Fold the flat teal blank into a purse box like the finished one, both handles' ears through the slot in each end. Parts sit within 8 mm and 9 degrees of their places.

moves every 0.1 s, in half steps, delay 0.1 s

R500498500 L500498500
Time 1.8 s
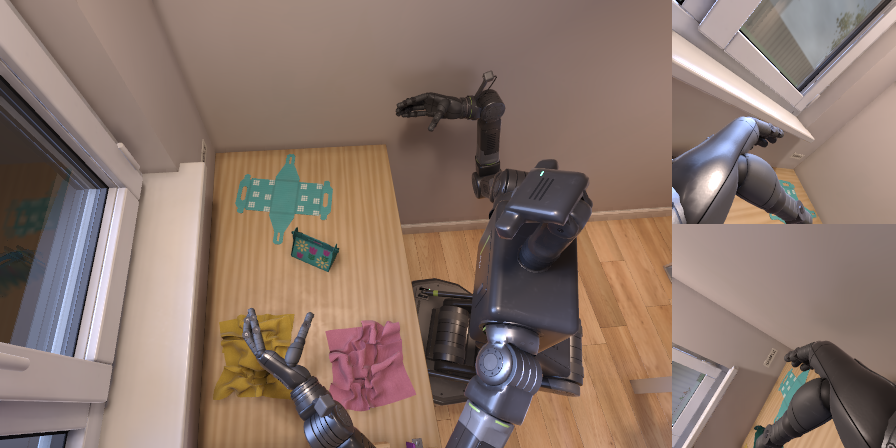C563 R565701437424501435435513575096t515488623i521606624m504606625r487607622l472604602e642770428 L481695296501507600599511498096t515512623i521394624m504394625r487393622l472396602e560730205

R500494500 L502492499
R503482500e516480500 L503480500e501498507
R504466499501500502500e524462498 L504464499501500502500e500490513
R504450499e526448500 L504448499e498480517
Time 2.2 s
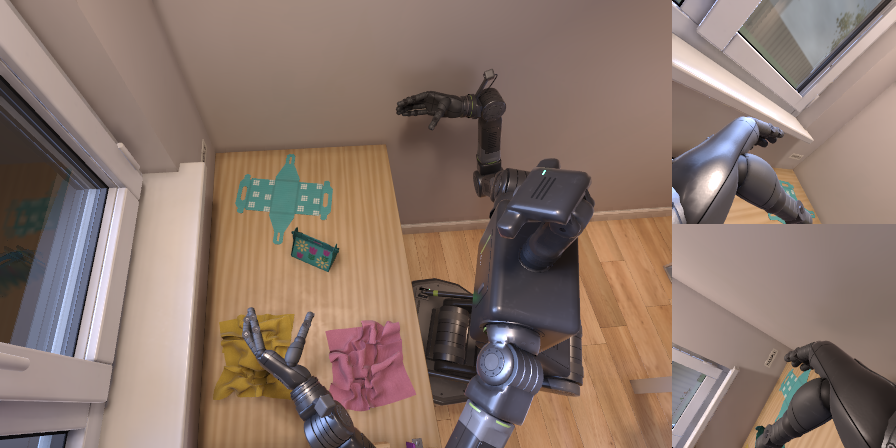C563 R565697437424500435435513575096t515488623i521606624m504606625r487607622l472604602e644766429 L482691296501507600599511498096t515512623i521394624m504394625r487393622l472396602e560729206

R503442500e521440506 L503442500e495470517
R501442502e518438509 L500440500e495464517
R500450500e515446503 L498450501e499464514
R499458498e513452497 L498458501e500468513
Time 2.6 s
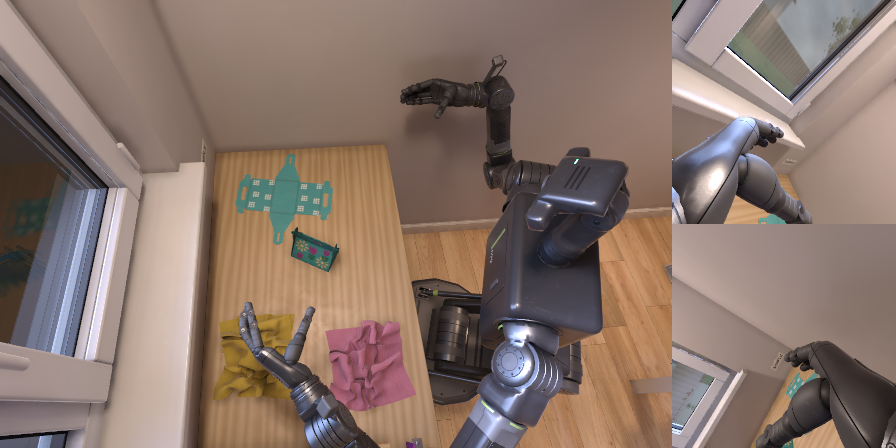C563 R566686437424500434435512575096t515488623i521606624m504606625r487607622l472604602e648754430 L482679296501507600599511498096t515512623i521394624m504394625r487393622l472396602e559722209

R497458500e512454496 L498460501e502466512
R498456501e512452498 L499458498e502464512
R498454501e510450500 L497456500e502464512
R498458501e512452498 L497460500e500466513
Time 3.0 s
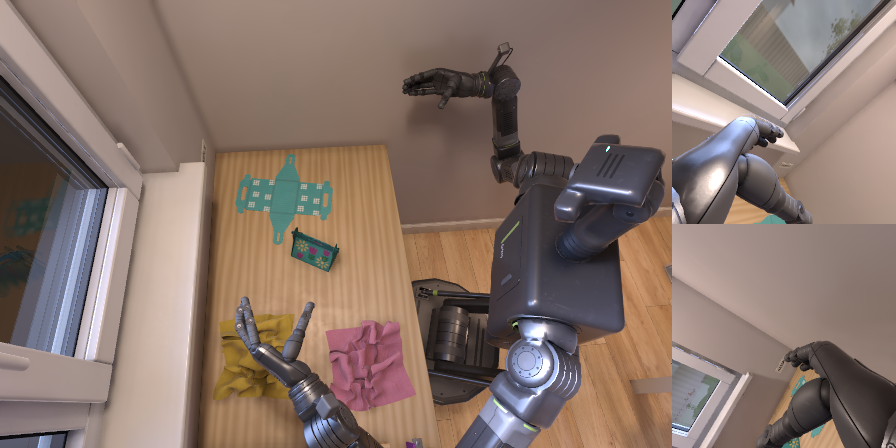C563 R565677437424500434435512575096t515488623i521606624m504606625r487607622l472604602e650744430 L482670296501507600599511498096t515512623i521394624m504394625r487393622l472396602e560715212

R497458500e512452498 L498460501e500466513
R497462500499500498500e510454497 L498464501499500498500e500468513
R497468500e512458490 L496468501e503472513
Re512474490 Le503486513
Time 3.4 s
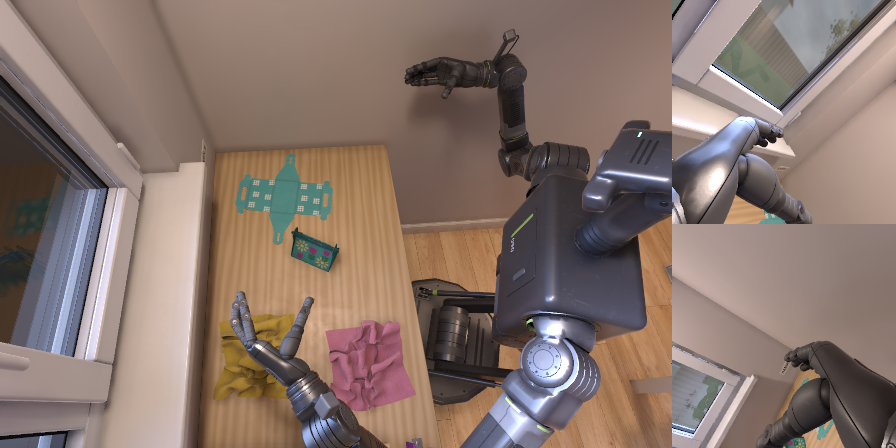C563 R565670437425501434435513575096t515488623i521606624m504606625r487607622l472604602e652735429 L482663296501507600599511498096t515512623i521394624m504394625r487393622l472396602e560709214

R498496501
hold
R498496501
hold
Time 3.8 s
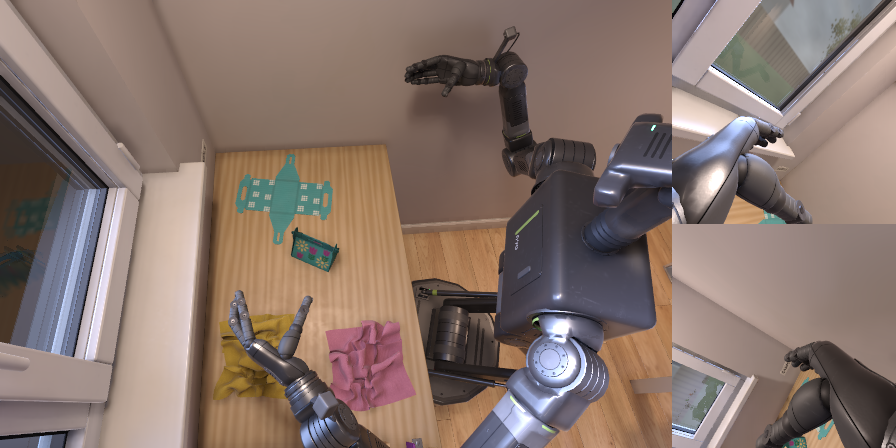C563 R565670437424501434435513575096t515488623i521606624m504606625r487607622l472604602e653734428 L481663296501507600599510498096t515512623i521394624m504394625r487393622l472396602e560709215

hold
B501500501
B510499504
B526498509
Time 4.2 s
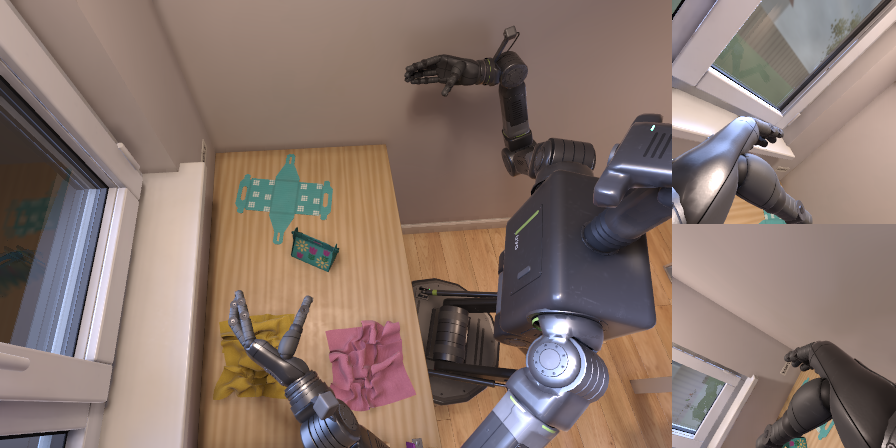C563 R564669437425500434435513575096t515488623i521606624m504606625r487607622l472604602e652734429 L481663296501507600599511498096t515512623i521394624m504394625r487393622l472396602e559708215

B541498515
B549498519
B548498518
B541498515
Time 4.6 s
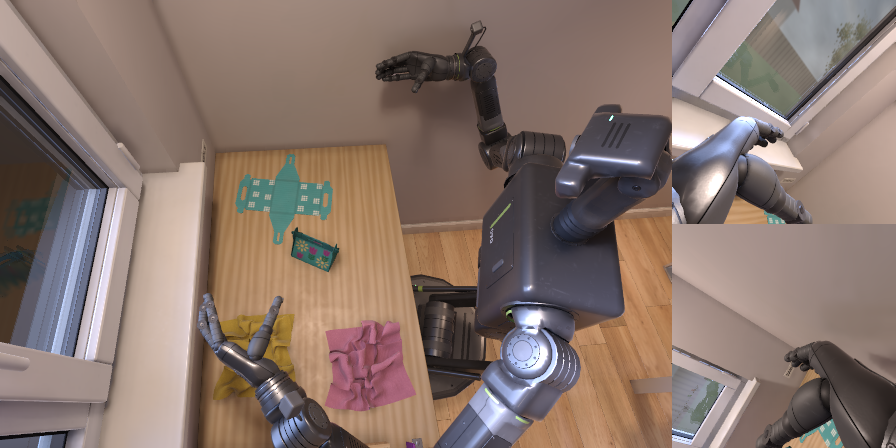C563 R538670440428501431431514571096t515488623i521606624m504606625r487607622l472604602e629733436 L462664295496507600599510503096t515512623i521394624m504394625r487393622l472396602e547709218

B525498510
hold
hold
hold
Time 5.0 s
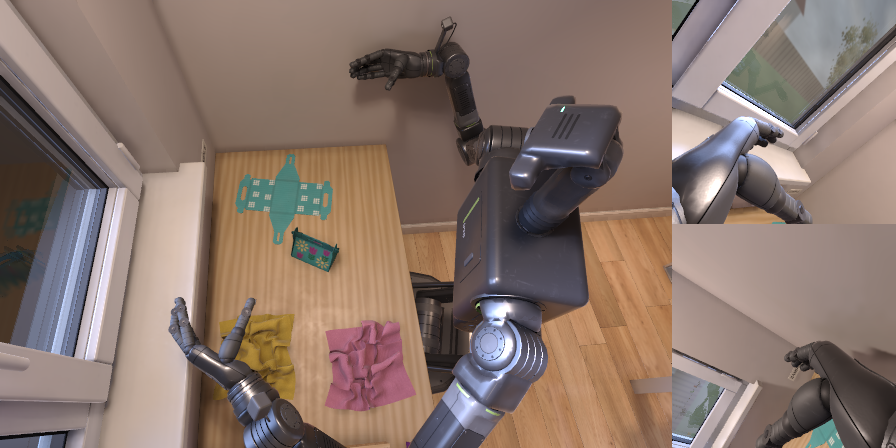C563 R533669440429500429430513570096t515488623i521606624m504606625r487607622l472604602e621734437 L460662294494507600599511505096t515512623i521394624m504394625r487393622l472396602e543708218

hold
hold
hold
hold
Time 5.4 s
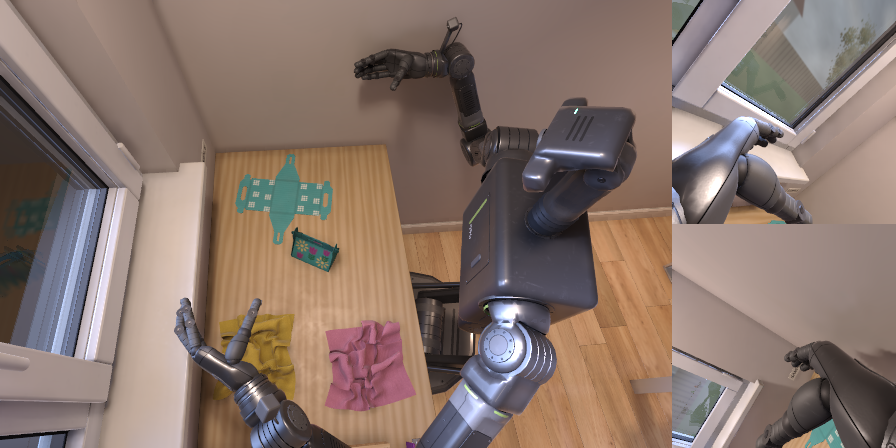C563 R532669440429501429430513570096t515488623i521606624m504606625r487607622l472604602e621734437 L459663294494507600599510505096t515512623i521394624m504394625r487393622l472396602e543708218

hold
hold
Lt502499500i500499499
Lt527482502i501494497m500494499r500498500
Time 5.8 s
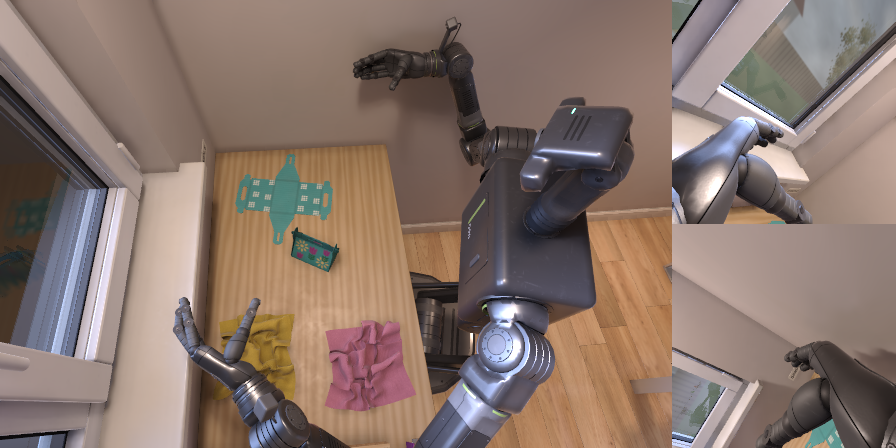C563 R532669440429501429430513570096t515488623i521606624m504606625r487607622l472604602e621734437 L459663294494507600599511505096t516512623i521394624m504394625r487393622l472396602e543708218

Lt554452492i503477488m500480496r499489496l498497498
Lt557424473i504470481m500466488r497476488l495493495
Lt526411455i504473480m500466484r496471483l491486489
Lt489427458m501478486r497480486l490484486
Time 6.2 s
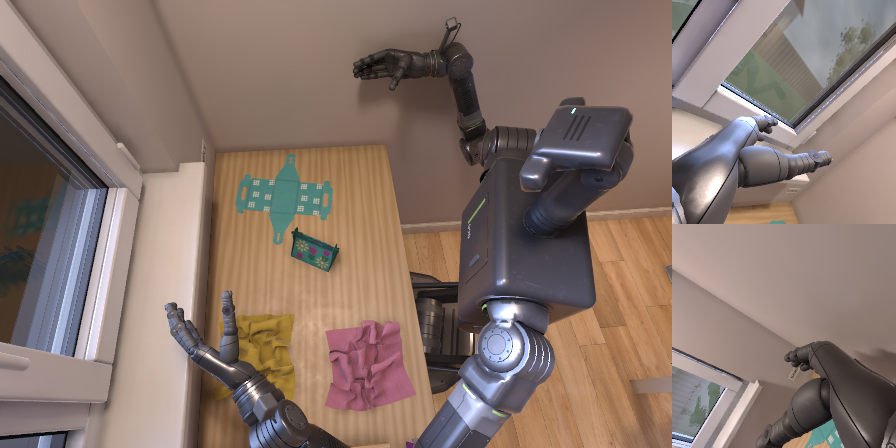C563 R532669440429501429430513570096t515488623i521606624m504606625r487607622l472604602e621734437 L459663294494507600599510505061t580440600i525366607m504361615r485370611l468390599e543708218

Lm501490491r498490492
Lt489486491i501499499m500495495r499495495l497494493
Lt494500503i501505505m500515510r500502502l499498497
Lt493509512i502514512m500568519r502538518l501517512
